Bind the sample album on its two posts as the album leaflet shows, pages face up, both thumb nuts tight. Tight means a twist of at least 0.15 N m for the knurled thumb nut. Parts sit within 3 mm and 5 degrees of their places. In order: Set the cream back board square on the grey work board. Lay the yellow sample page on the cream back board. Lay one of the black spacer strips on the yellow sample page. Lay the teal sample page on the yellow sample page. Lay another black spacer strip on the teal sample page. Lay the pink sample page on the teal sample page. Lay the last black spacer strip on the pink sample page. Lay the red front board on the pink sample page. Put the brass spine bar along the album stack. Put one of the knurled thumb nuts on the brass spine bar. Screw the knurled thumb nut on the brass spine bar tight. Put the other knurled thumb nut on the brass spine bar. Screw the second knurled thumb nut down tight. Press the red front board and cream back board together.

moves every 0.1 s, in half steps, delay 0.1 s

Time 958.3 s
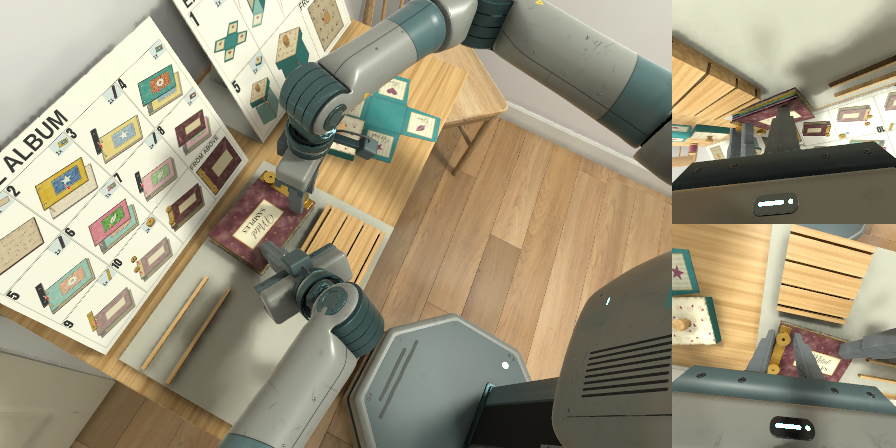C564 R507672343500600500470500405035e573604397 L492671318459570559418500443000e480621204

R502498499500392500500
R502498499500418500500
R502500499502452501500
R502500501502478501500
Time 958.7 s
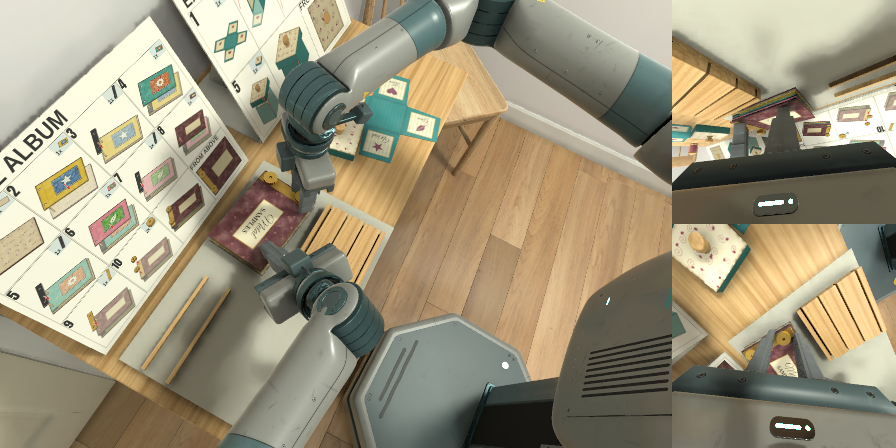C564 R507672343500600499538499407035e572603397 L492671318459570559418500443000e480621204

hold
R502498501500500500465
hold
hold
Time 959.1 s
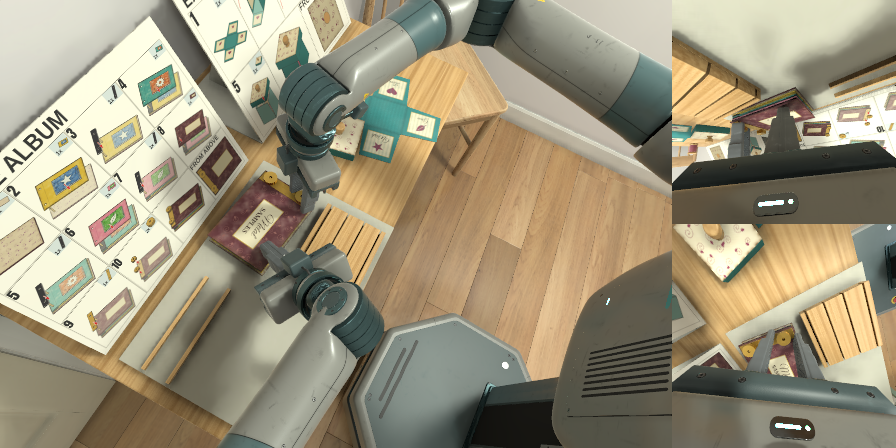C564 R507672343500600500547500412027e572602397 L492671318459570559418500443000e480621204

hold
R502498499500504500500
R502498499500522500500
R502498499500548500500
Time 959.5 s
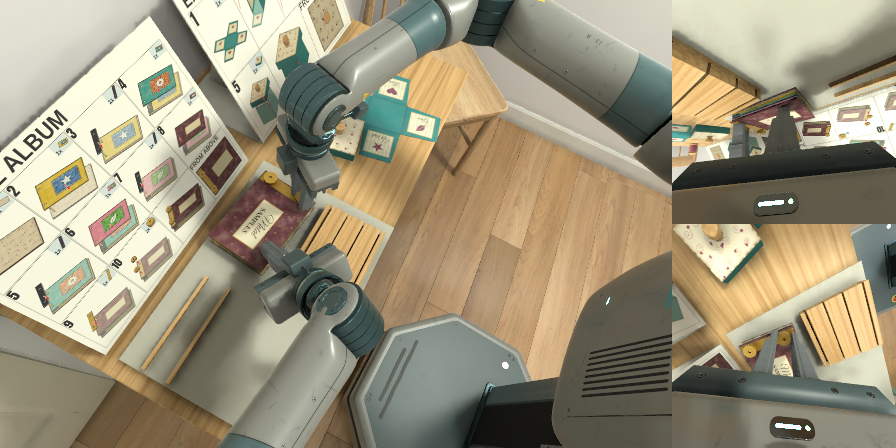C564 R507672343500600500545500411024e572602397 L492671318459570559418500443000e480621204

R502498499500582500500
R502498499500610500500e497500497
R502498499500626500500
R501498498500632500500
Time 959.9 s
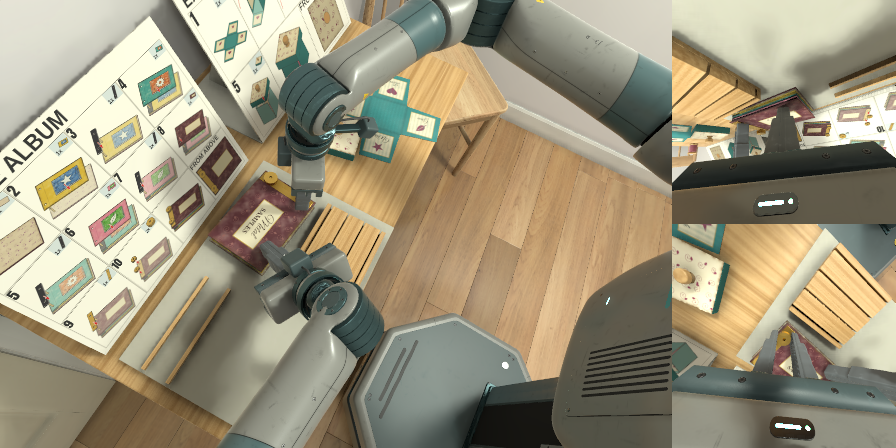C564 R507672343500600500493500400024e572603397 L492671318459570559418500443000e480621204

R501498498500632500500
R500498500500632500500
R500498500500632500500
R500498500500632500500
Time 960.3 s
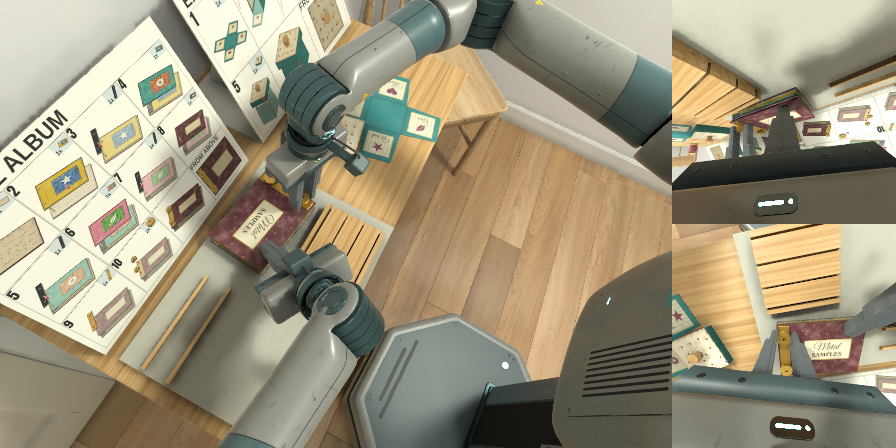C564 R507672343500600500422500437024e572604397 L493671318459570559418500443000e480621204

R502498499500634500500
R502498499500634500500
R502498499500632500500
R502498499500632500500
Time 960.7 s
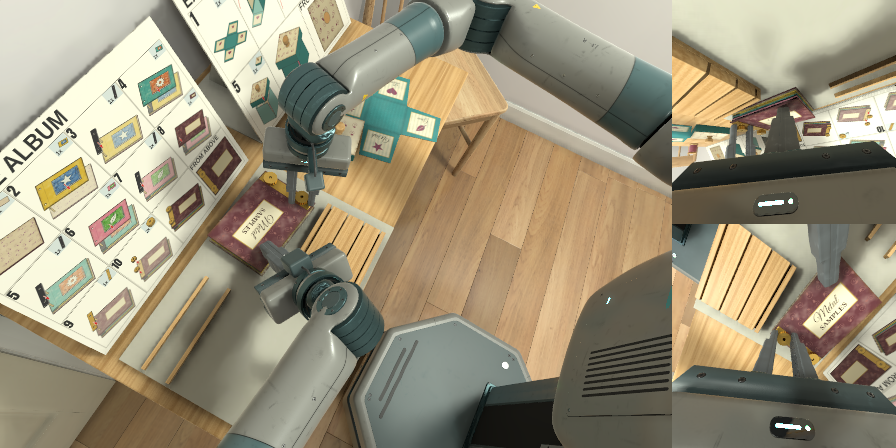C564 R507672343500600500401500515024e573606397 L492671318459570559418500443000e480621204

R502498499500632500500
R502496499500634500500
R502496499500634500500
R500496500500632500500
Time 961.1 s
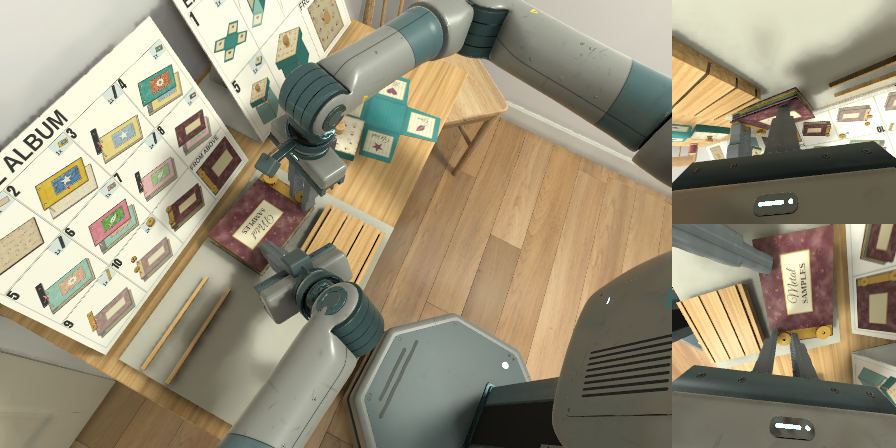C564 R507672343500600500444500583024e573608396 L492671318459570559418500443000e480621204

R500496500500632500500
R500496500500632500500
R502498499500634500500
R502498499500634500500
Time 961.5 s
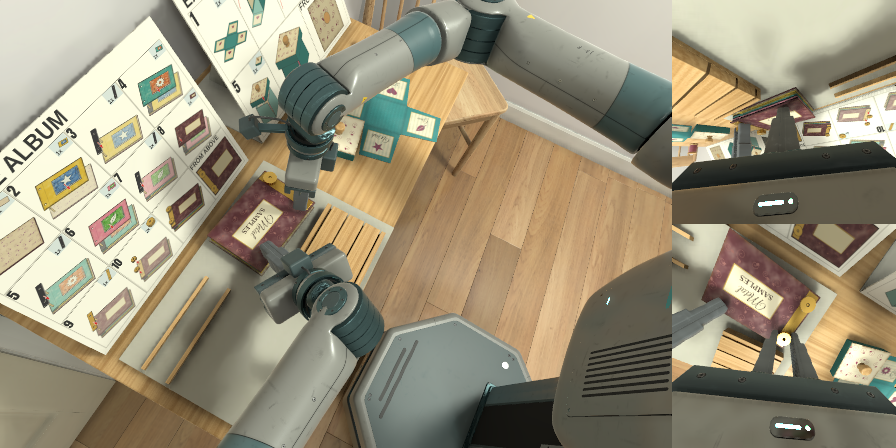C564 R507672343500600500523500597024e573611396 L492671318459570559418500443000e480621204

R502496499500632500500
R502496501500632500500
R502496501500632500500
R502496501500634500500
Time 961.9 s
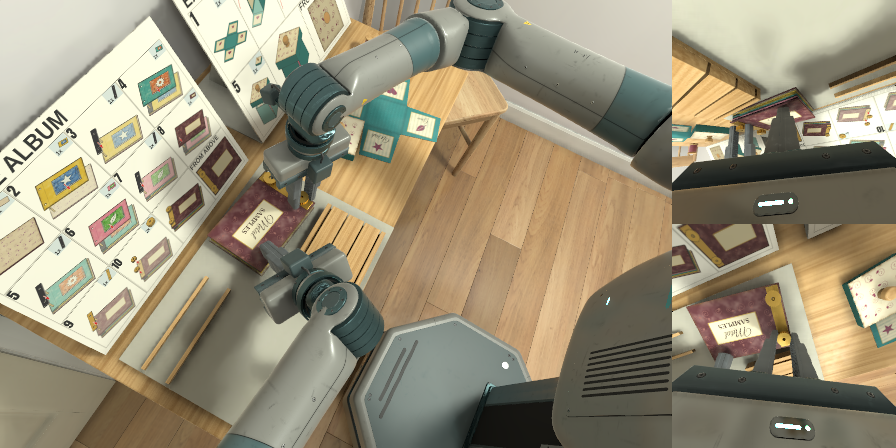C564 R507672343500600500587500549024e573614395 L492671318459570559418500443000e480621204

R502496501500634500500
R502496499500630500500
R502496499500610500500
R502496499500584500511
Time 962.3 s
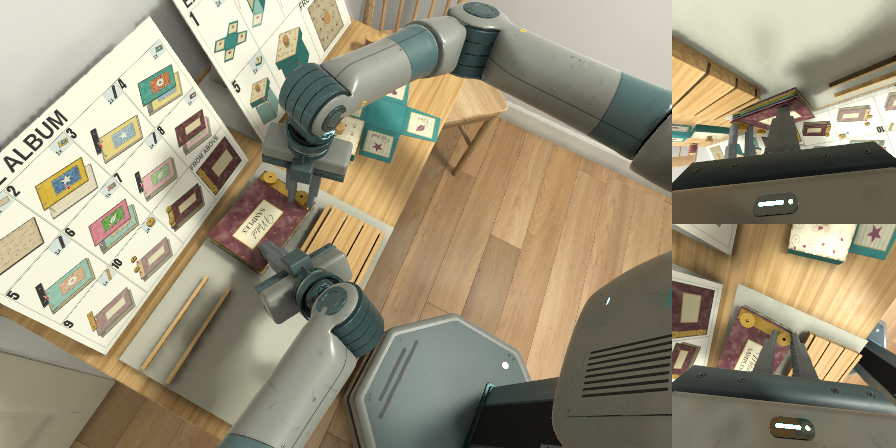C564 R507672343500600500595500470024e573618394 L492671318459570559418500443000e480621204

R502498499500550500500
R502498499
hold
hold
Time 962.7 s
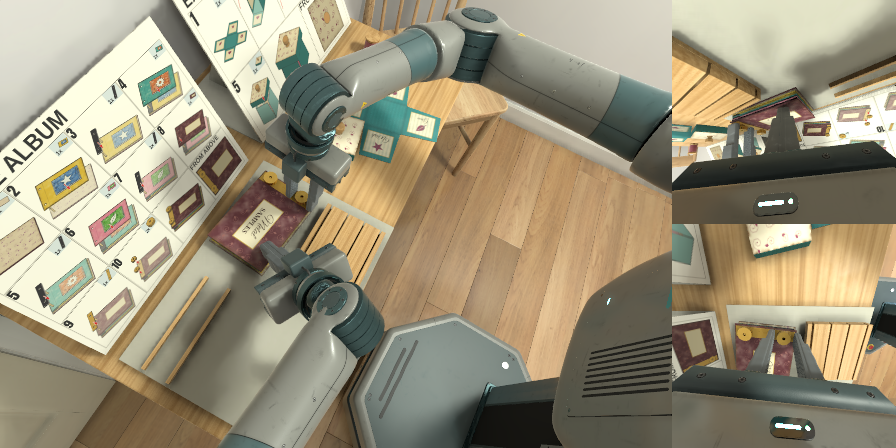C564 R507672343500600500582500443035e573620394 L492671318459570559418500443000e480621204

hold
R502498501500478500500
R502498501500452500500
R502498501500420500500
R502500501500396500500
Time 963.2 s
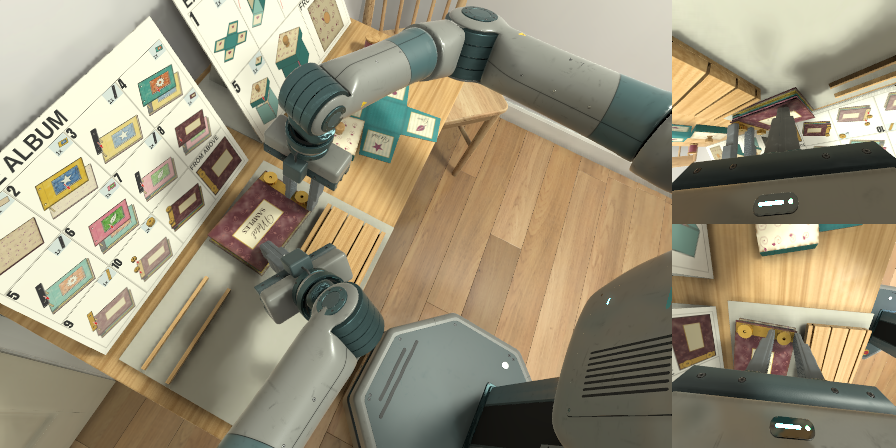C564 R507672343500600500589500454035e573619394 L492671318459570559418500443000e480621204

R502500501500382500500
R502498499500378500500
R502496499500376500500
R502498499500376500500
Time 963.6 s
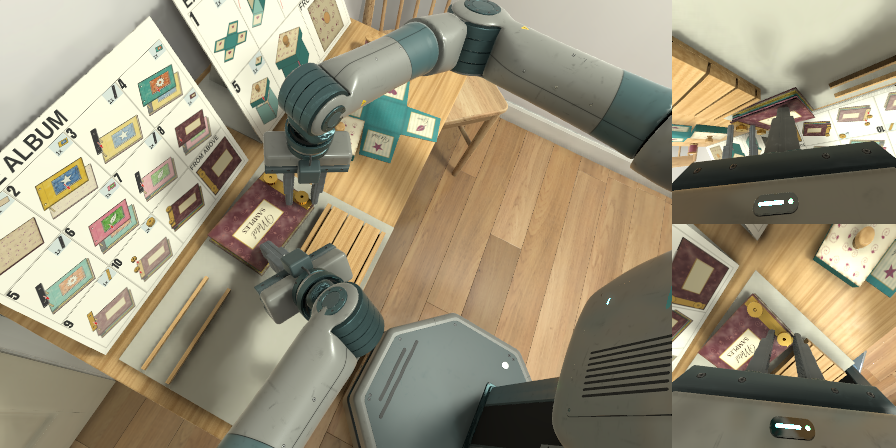C564 R507672343500600500598500520035e573616395 L492671318459570559418500443000e480621204

R502498501500376500500
R502498501500376500500
R500498500498376499500
R502498499498374499500
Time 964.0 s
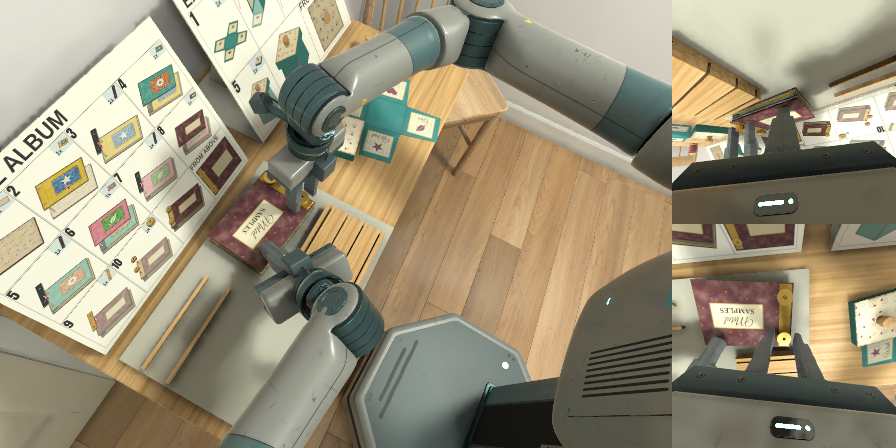C564 R507672343500600501556499583035e573613395 L492671318459570559418500443000e480621204

R502498501500374500500
R502498501499376502500
R502498501499376502500
R502498501500376500500
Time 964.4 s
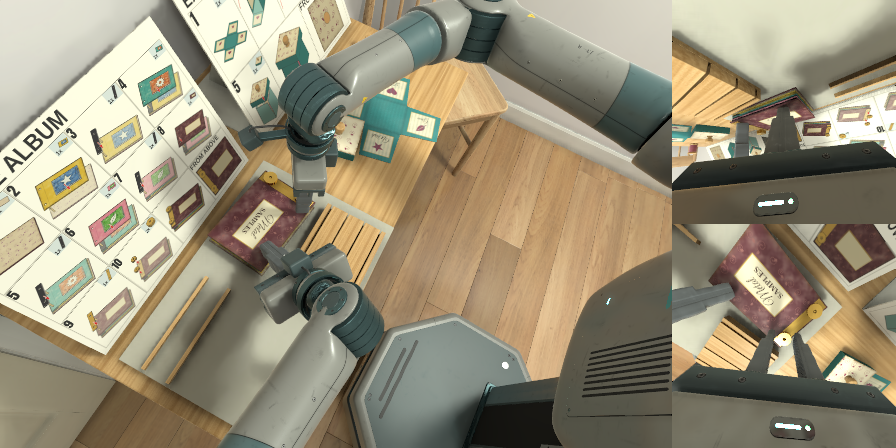C564 R507672343500600500481500598035e573610396 L492671318459570559418500443000e480621204

R502498499500376500500
R501498498500376500500
R502498499500376500500
R502498501500376500500
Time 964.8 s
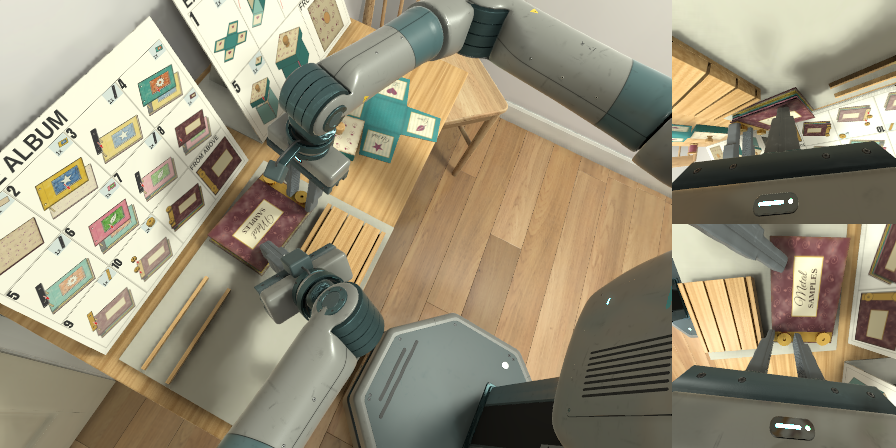C564 R507672343500600500418500557035e573608396 L492671318459570559418500443000e480621204

R502498501500376500500
R502498501500376500500
R502498501500376500500
R502498499500374500500
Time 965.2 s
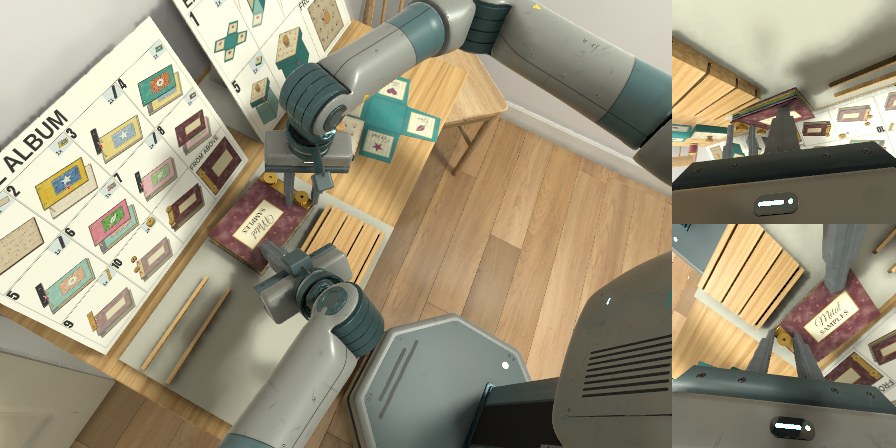C564 R507672343500600500401500483035e573606397 L492671318459570559418500443000e480621204

R502498499500374500500
R502498501500376500500
R502498501500376500500
R500498500500376500500
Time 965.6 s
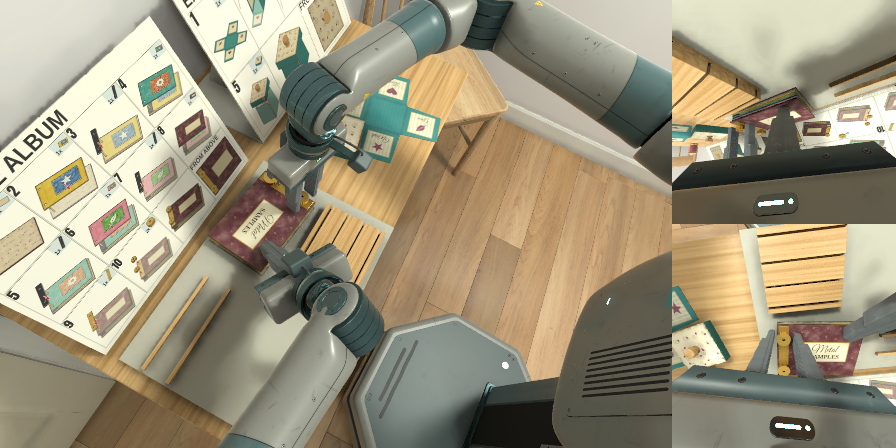C564 R507672343500600500442500419035e573604397 L492671318459570559418500443000e480621204

R501498498500376500500
R501498498500380500500
R502498501502396501500
R502498501502420501500
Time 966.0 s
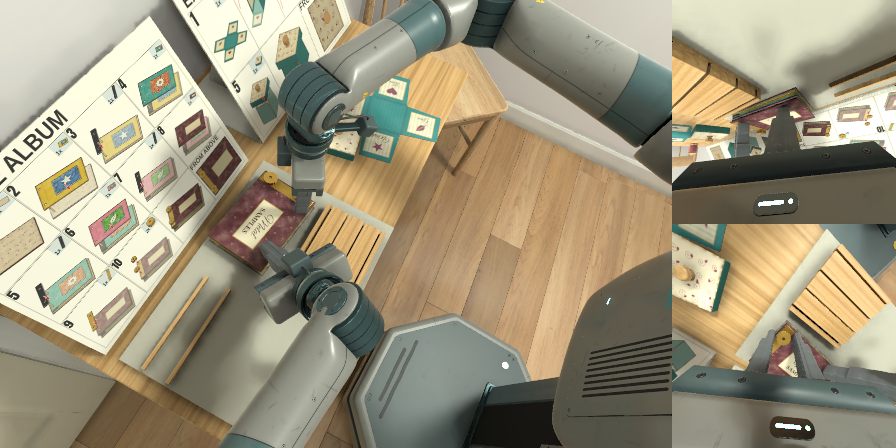C564 R506672343500600499515499401035e572603397 L492671318459570559418500443000e480621204

R502498501500454500500
R502500499500480500500
hold
R502500499500500500465
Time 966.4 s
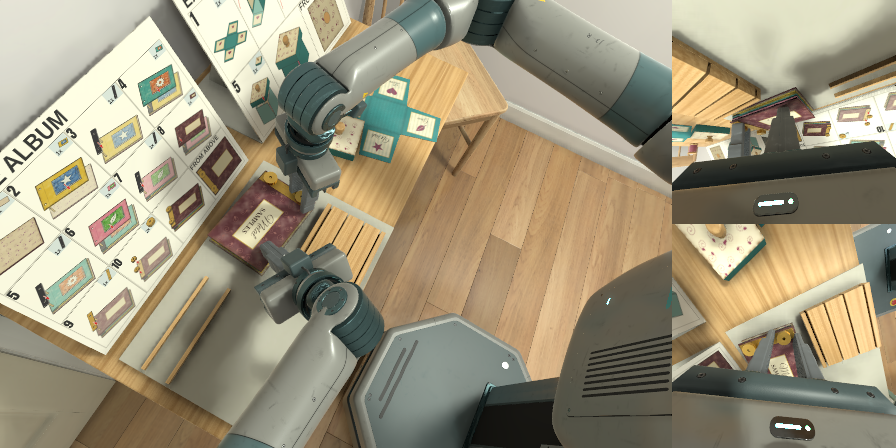C564 R506672343500600500549500413035e572602397 L492671318459570559418500443000e480621204

R502498501
hold
hold
R502498501500504500500
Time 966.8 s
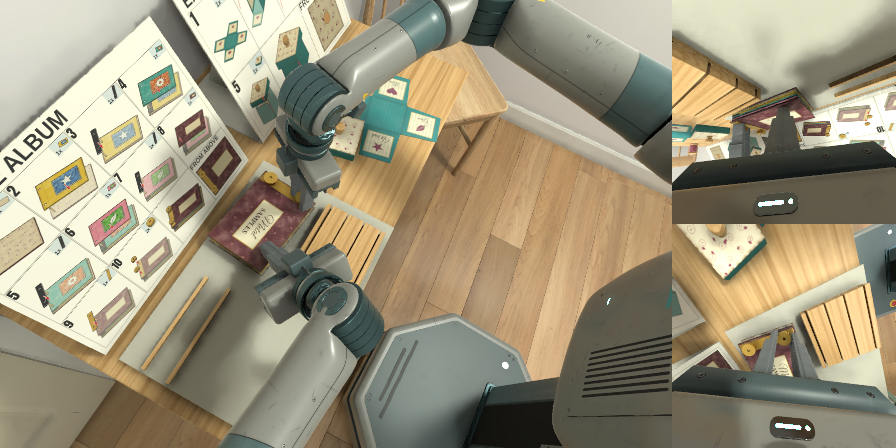C564 R507672343500600500549500413024e572602397 L492671318459570559418500443000e480621204

R502498501500522500500
R502498501500548500500
R502498501500582500500e500500500
R502498501500610500500
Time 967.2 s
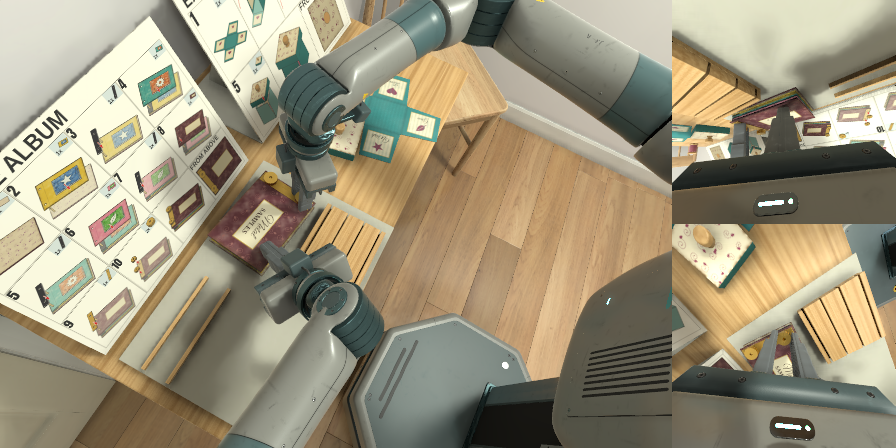C564 R507672343500600500532500405024e572603397 L492671318459570559418500443000e480621204

R502498501500626500500
R502498501500632500500
R502498499500632500500
R502498499500632500500
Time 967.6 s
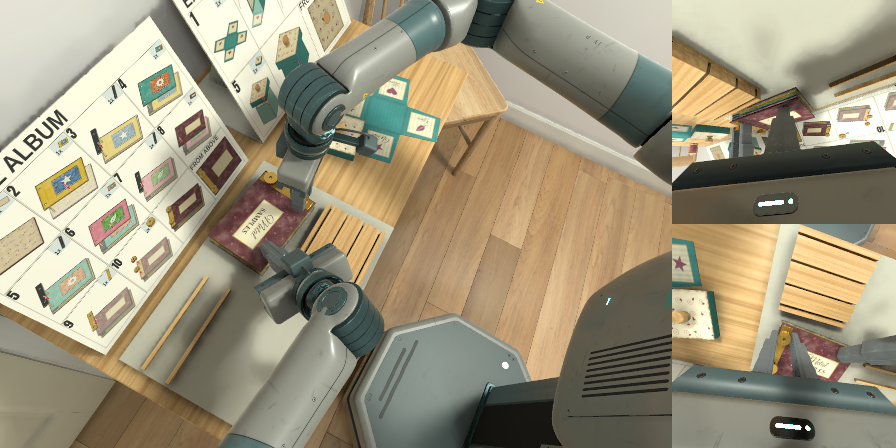C564 R507672343500600500457500410024e572603397 L492671318459570559418500443000e480621204

R502498499500632500500
R502498499500634500500
R502496499500634500500
R502496499500632500500
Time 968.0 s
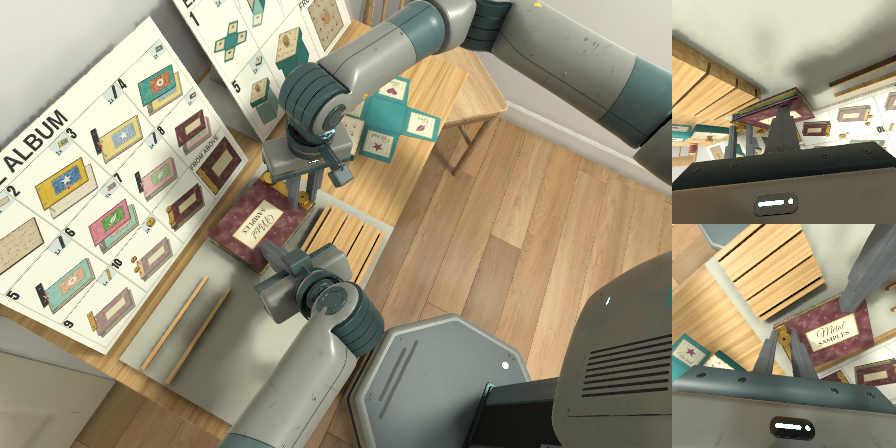C564 R507672343500600500404500470024e573605397 L492671318459570559418500443000e480621204

R501496498500632500500
R500496500500632500500
R500496500500634500500
R502498499500634500500
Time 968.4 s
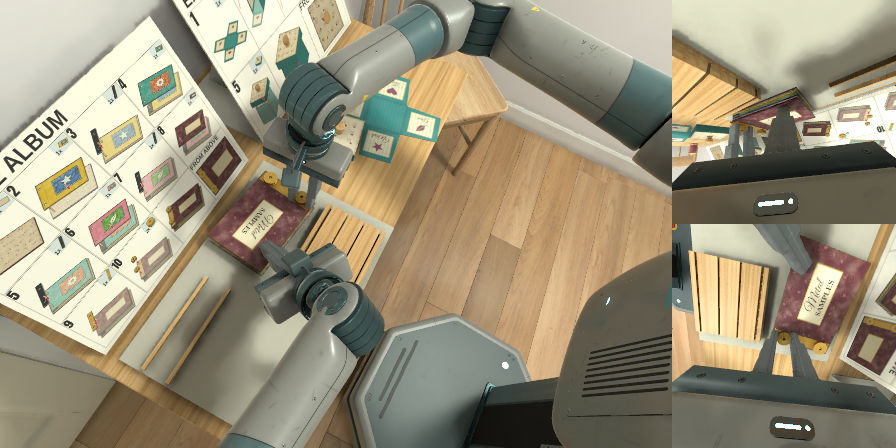C564 R507672343500600500413500550024e573607397 L492671318459570559418500443000e480621204

R502498499500632500500
R502498499500632500500
R502496501500632500500
R502496501500634500500
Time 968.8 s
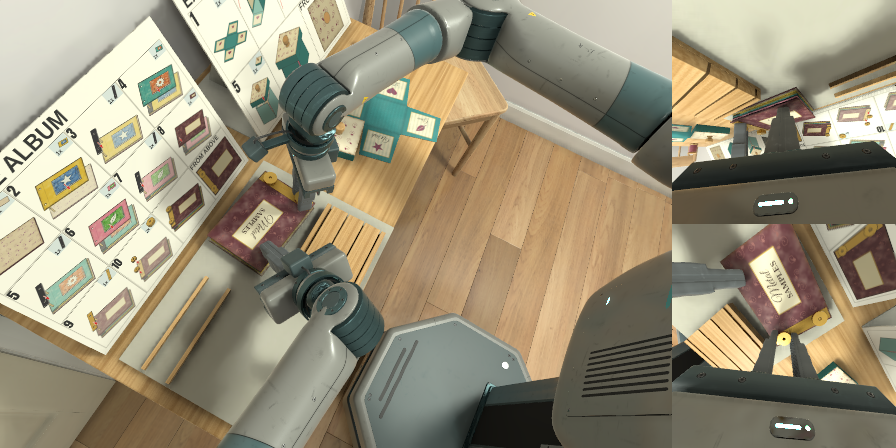C564 R507672343500600500478500598024e573610396 L492671318459570559418500443000e480621204

R502496501500634500500
R502496499500632500500
R502496499500632500500
R502496499500632500500
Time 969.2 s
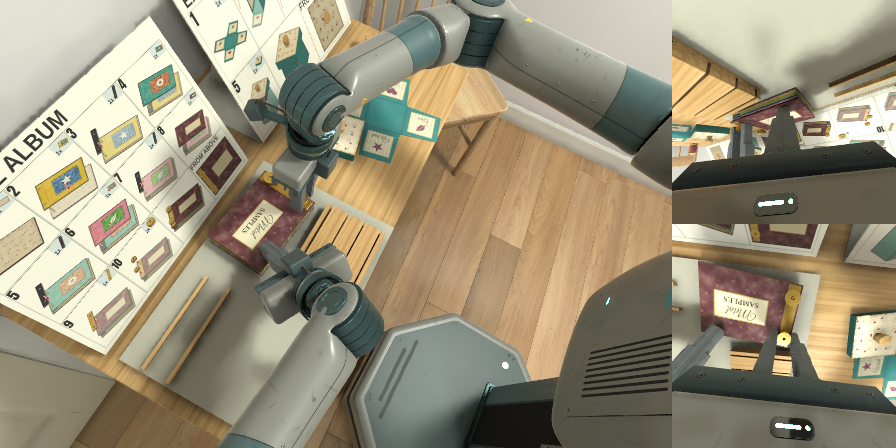C564 R507672343500600500557500582024e573613396 L492671318459570559418500443000e480621204

R502496499500634500500e499512496
R502496501500632500500
R502496501500632500500
R502496501500628500500
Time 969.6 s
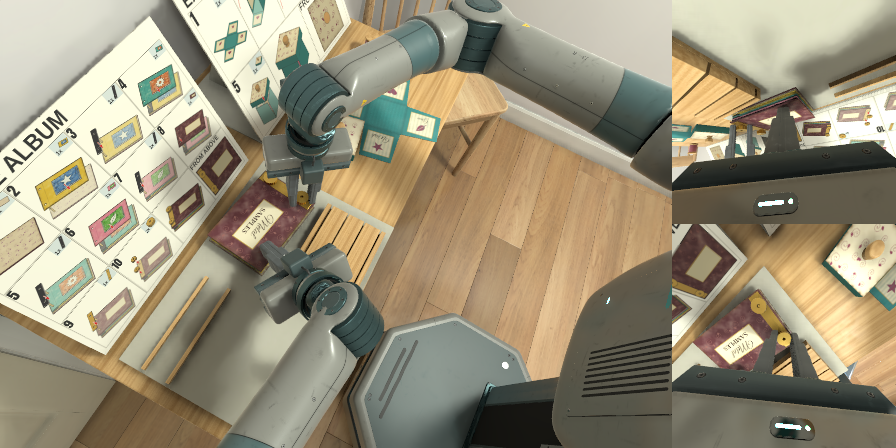C564 R507672343500600500599500513024e573615395 L492671318459570559418500443000e480621204

R502496499500610500500
R502496499500584500511
R502496499500550500500
R502498499500524500500
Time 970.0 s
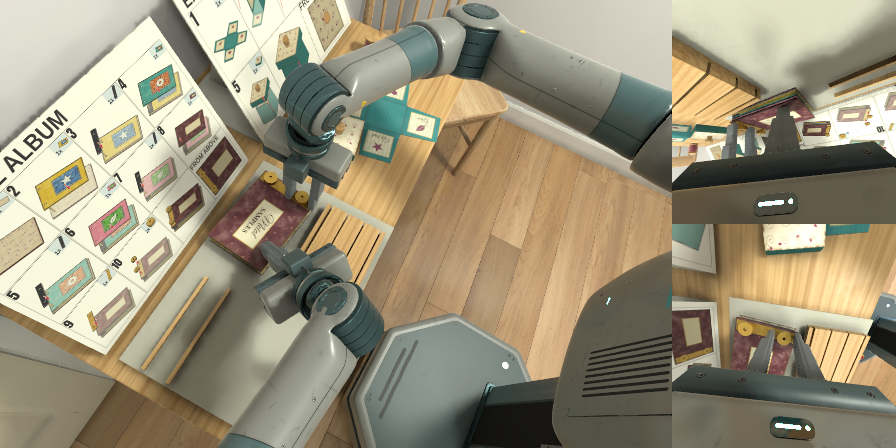C564 R507672343500600500587500452035e573618394 L492671318459570559418500443000e480621204

hold
R502500501
hold
hold
R502498501500476500500
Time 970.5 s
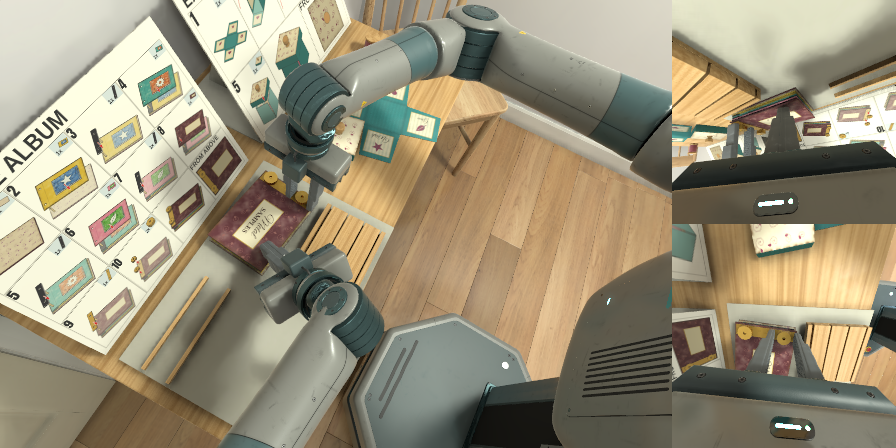C564 R507672343500600500584500446035e573619394 L492671318459570559418500443000e480621204

R502498501500450500500
R502498501500414500500
R501498498500390500500
R501498498500374500500
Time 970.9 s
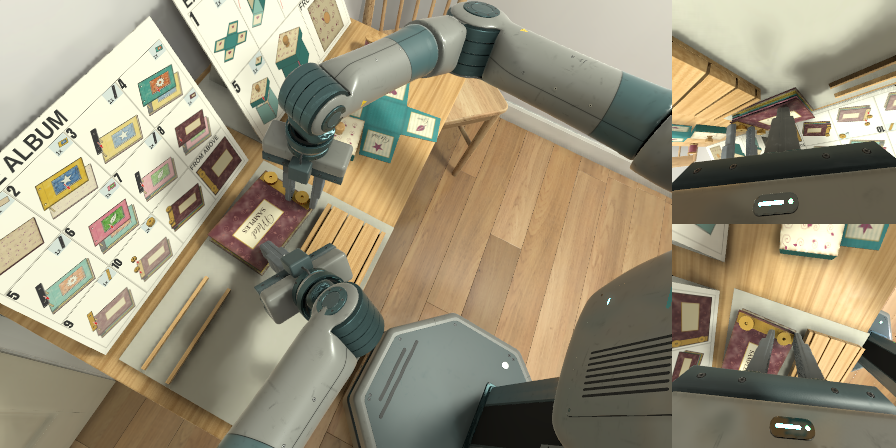C564 R507672343500600500598500479035e573618394 L492671318459570559418500443000e480621204

R502498499500368500500
R502498501499368502500
R502498501499368502500
R502498501500368500500
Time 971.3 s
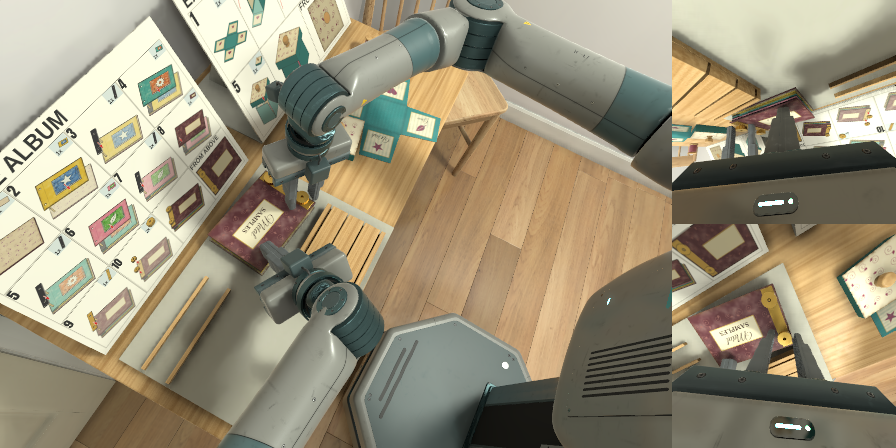C564 R507672343500600500582500557035e573614395 L492671318459570559418500443000e480621204

R502498499500366500500
R502498501500366500500
R502498501500368500500
R502498501500368500500
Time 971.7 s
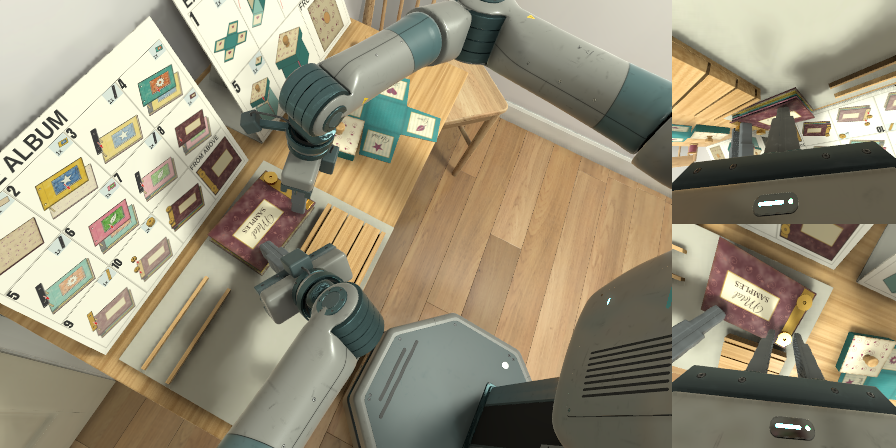C564 R507672343500600500514500599035e573611396 L492671318459570559418500443000e480621204

R502498499500368500500
R502498501500368500500
R502498501500368500500
R502498501500366500500
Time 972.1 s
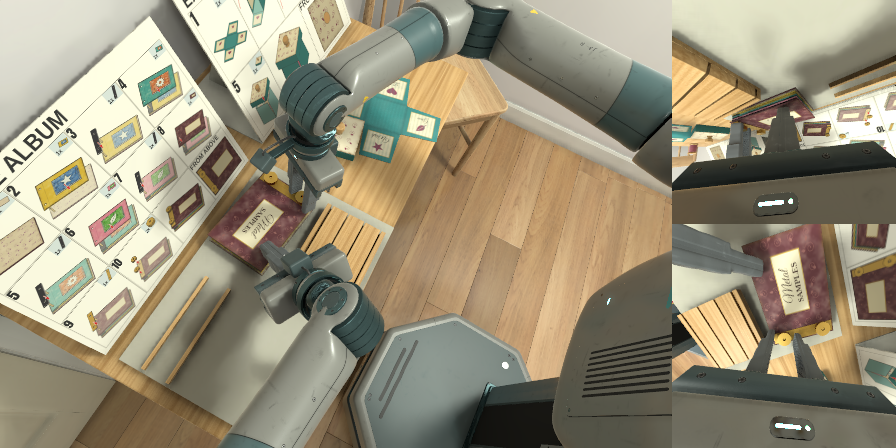C564 R507672343500600500437500577035e573609396 L492671318459570559418500443000e480621204

R501498498500366500500
R502498499500368500500
R502498499500368500500
R502498501500368500500
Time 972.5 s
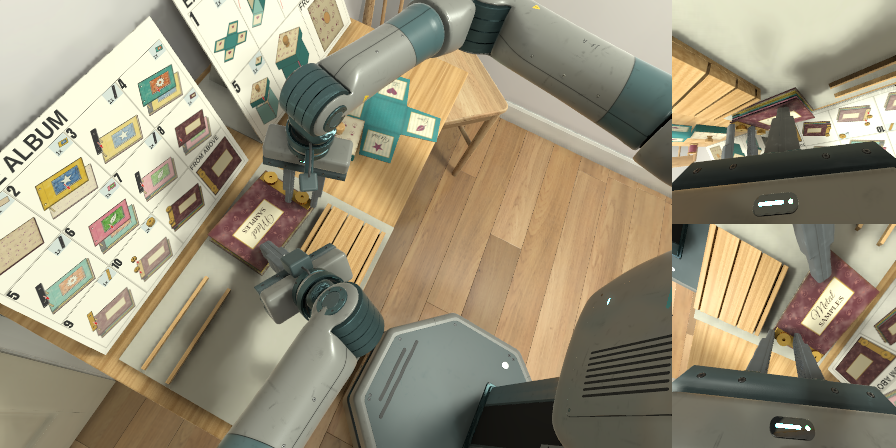C564 R507672343500600500400500505035e573606397 L492671318459570559418500443000e480621204

R502498501500366500500
R502498501500368500500
R502498501500368500500
R501498498500368500500
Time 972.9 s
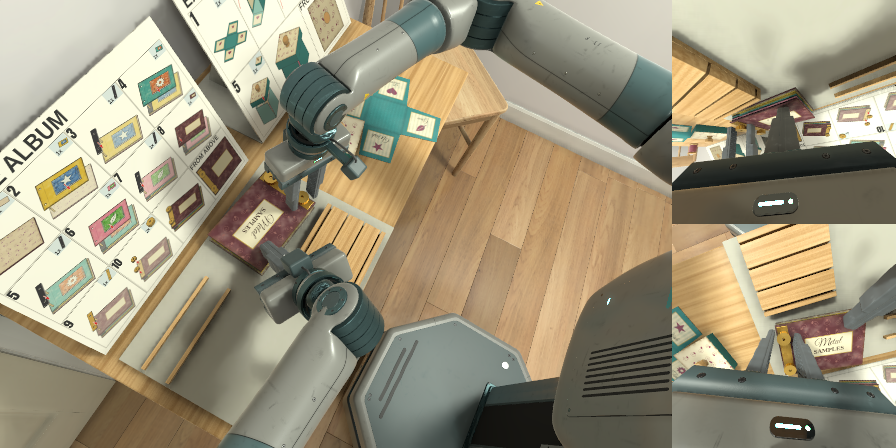C564 R507672343500600500428500430035e573605397 L492671318459570559418500443000e480621204

R501498498500366500500
R501498498500366500500
R502498501502370501500
R502498501502390501500
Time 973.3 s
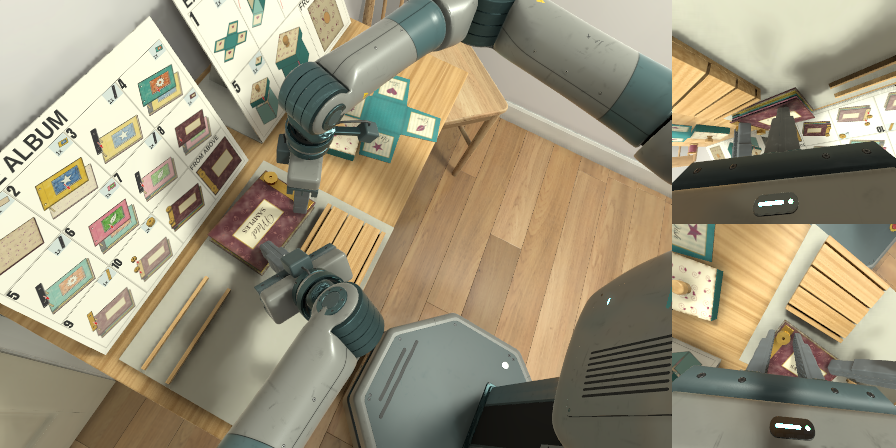C564 R506672343500600499503499400035e572603397 L492671318459570559418500443000e480621204

R502498501500416500500
R502498499500452500500
R502498501500478500500
hold
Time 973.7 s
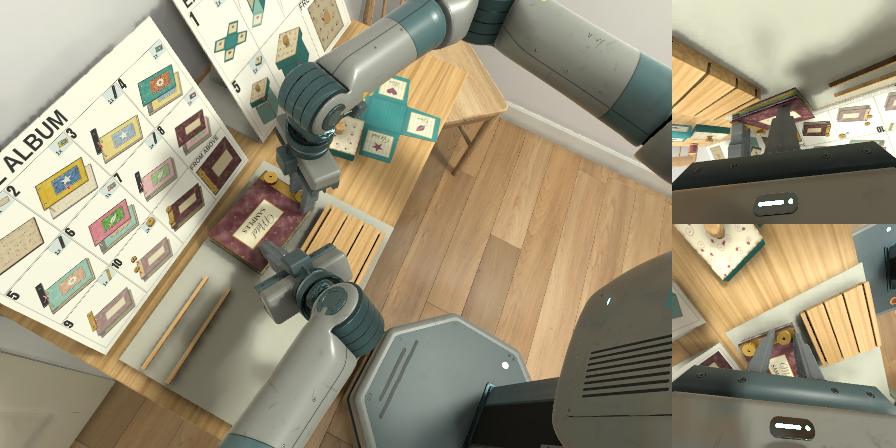C564 R507672343500600500549500413035e572602397 L492671318459570559418500443000e480621204

R502498501500500500465
hold
hold
hold
R502500499500504500500
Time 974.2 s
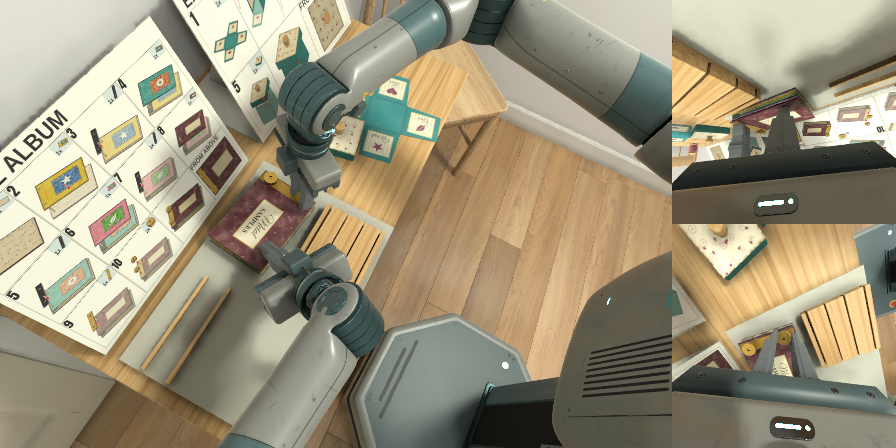C564 R507672343500600500550500413024e572602397 L492671318459570559418500443000e480621204

R502500499500522500500
R502498499500548500500
R502498499500582500500
R502498499500610500500
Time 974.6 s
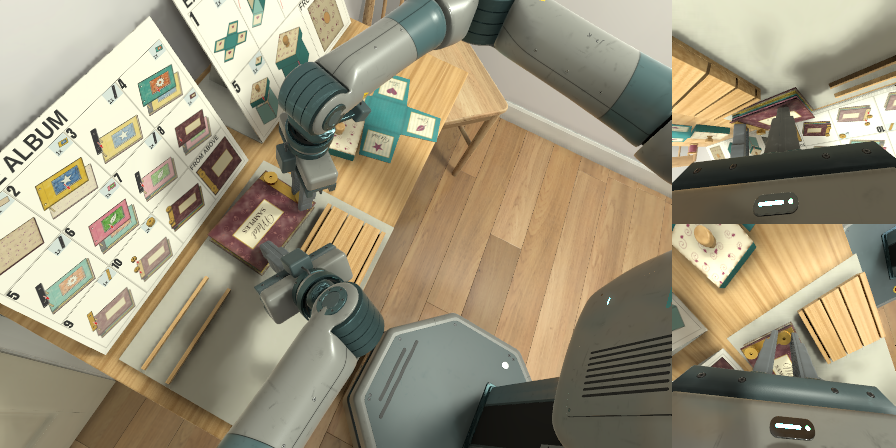C564 R507672343500600500533500406024e572602397 L492671318459570559418500443000e480621204

R502498499500626500500
R502498499500632500500e497502497
R502498499500632500500
R502498499500632500500
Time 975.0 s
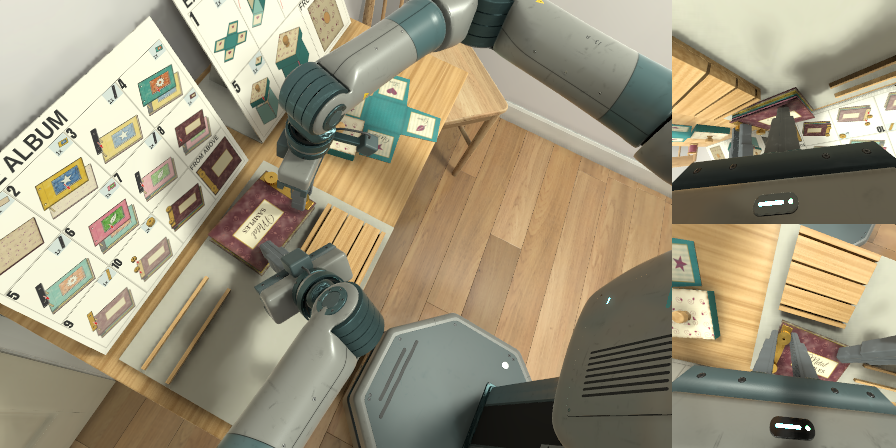C564 R507672343500600500458500409024e572603397 L492671318459570559418500443000e480621204

R501498498500632500500
R500498500500634500500
R500498500500634500500
R500498500500634500500
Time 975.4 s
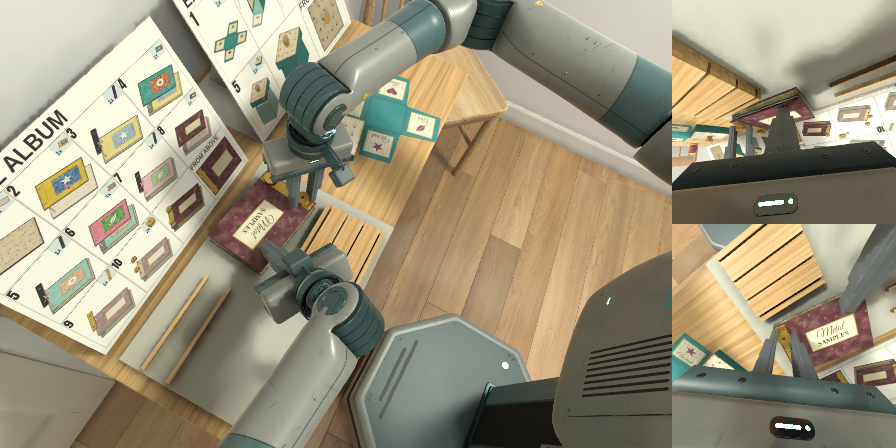C564 R507672343500600500405500470024e573604397 L493671318459570559418500443000e480621204

R501498498500632500500
R502498499500632500500
R501498498500632500500
R501498498500632500500
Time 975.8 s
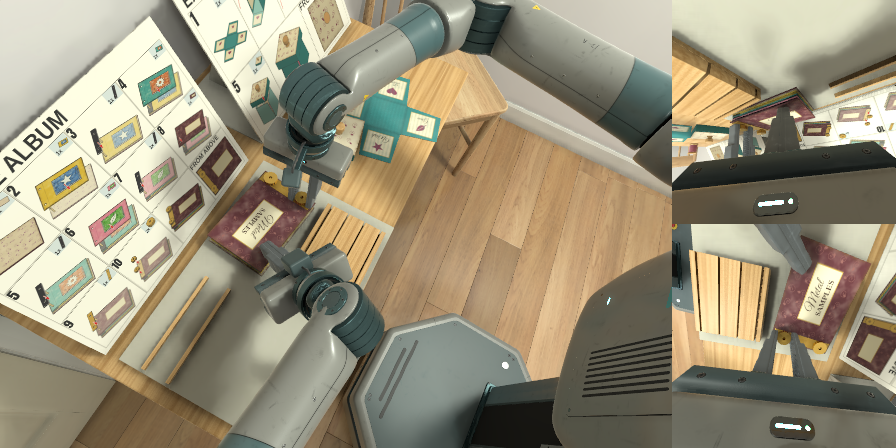C564 R507672343500600500413500550024e573607397 L492671318459570559418500443000e480621204

R501498498500632500500
R502498501500634500500
R502498501500634500500
R502498501500634500500
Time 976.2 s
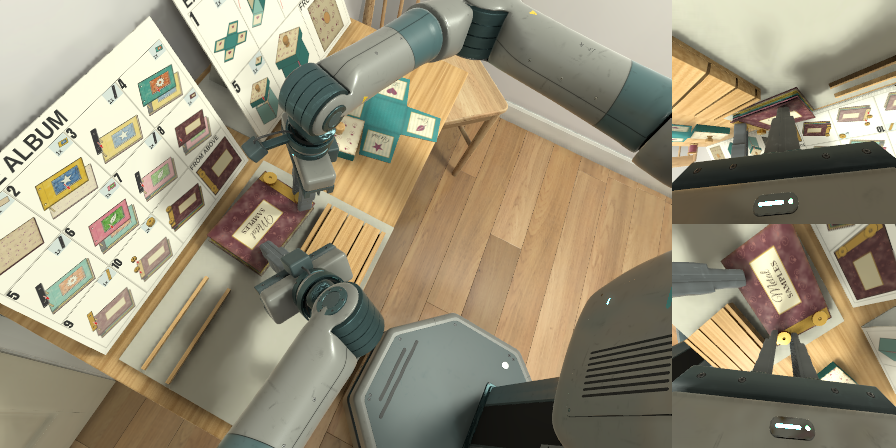C564 R507672343500600500478500598024e573609396 L492671318459570559418500443000e480621204

R502498501500632500500
R502498501500632500500
R502498501500632500500
R502498501500634500500
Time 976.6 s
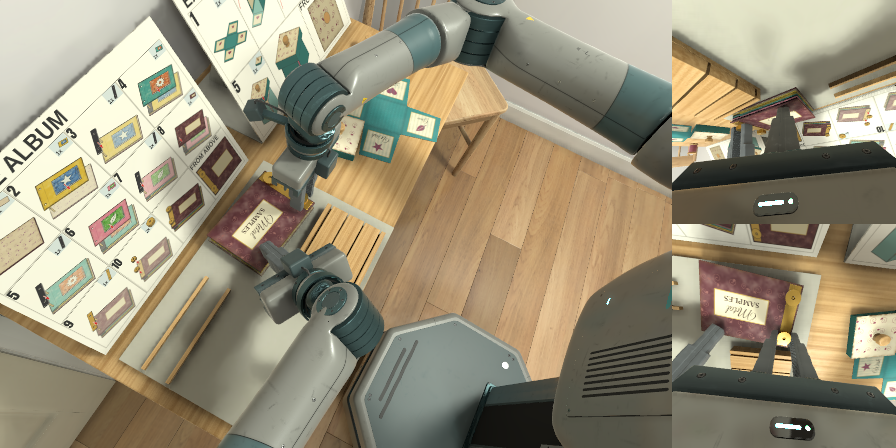C564 R507672343500600500557500582024e573612396 L492671318459570559418500443000e480621203

R502498501500634500500
R502498499500632500500
R502498499500632500500
R502498499500628500500
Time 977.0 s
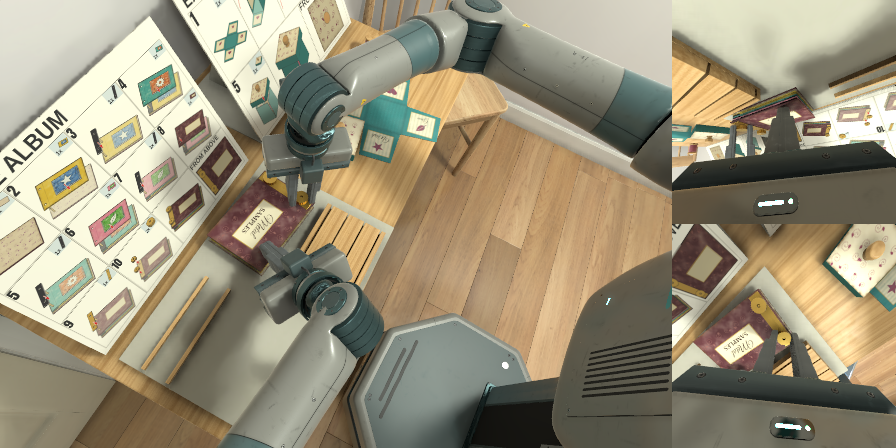C564 R506672343500600500599500514024e573615395 L492671318459570559418500443000e480621204

R502498499500610500500
R502498499500584500511
R502498501500550500500
R502498501
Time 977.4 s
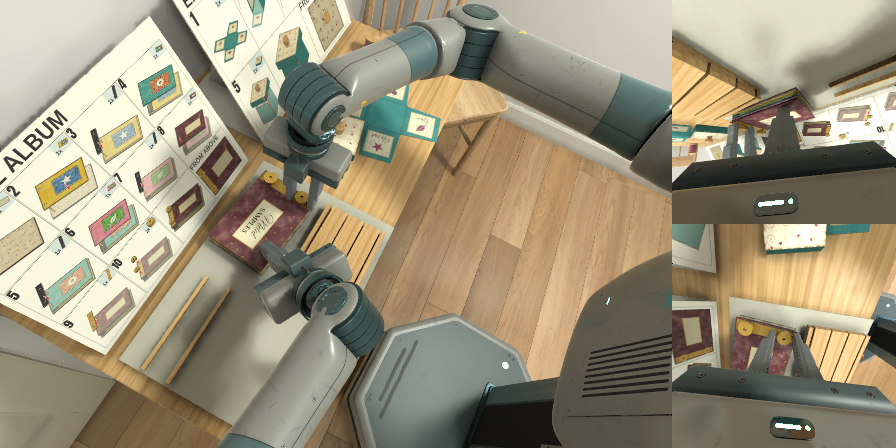C564 R507672343500600500588500452035e573619394 L492671318459570559418500443000e480621204

R502498501500506500500
hold
hold
R502498499500476500500
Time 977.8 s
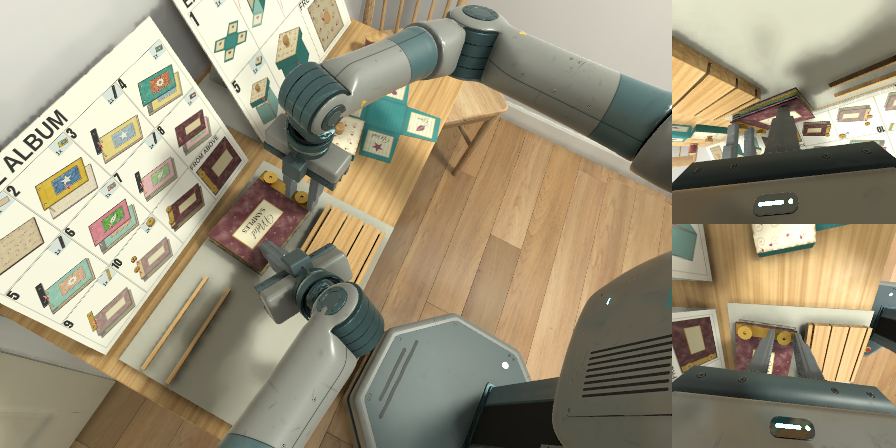C564 R507672343500600500585500447035e573619394 L492671318459570559418500443000e480621204

R502498499500450500500
R502500501500416500500
R502500501500390500500
R502498501500374500500
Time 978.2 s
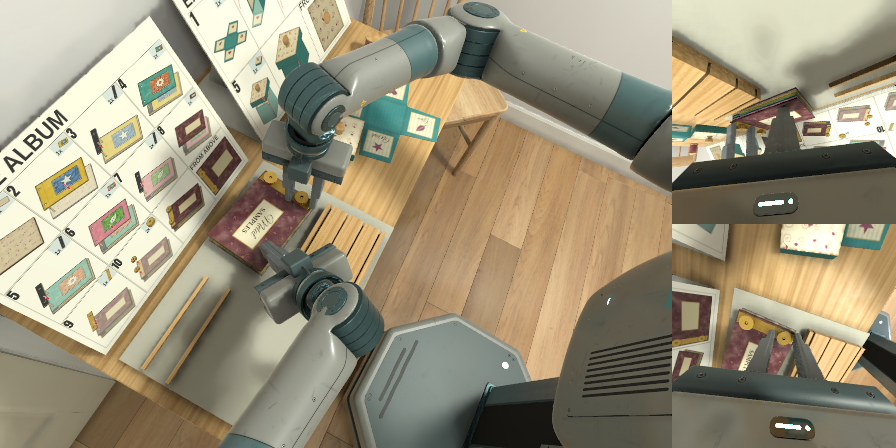C564 R507672343500600500598500479035e573618394 L492671318459570559418500443000e480621204

R502496499500368500500
R502498499499368502500
R502498501499368502500
R502498501500368500500
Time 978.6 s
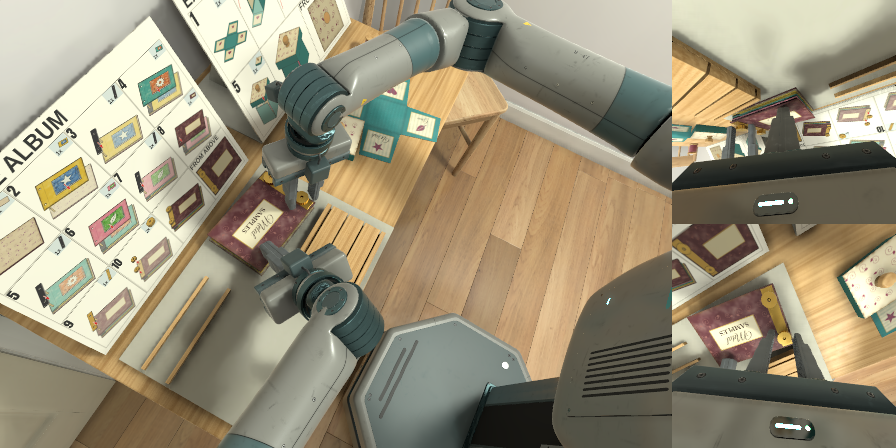C564 R507672343500600500582500557035e573615395 L492671318459570559418500443000e480621204

R502498501500368500500
R502498499500368500500
R502498501500368500500
R500498500500368500500
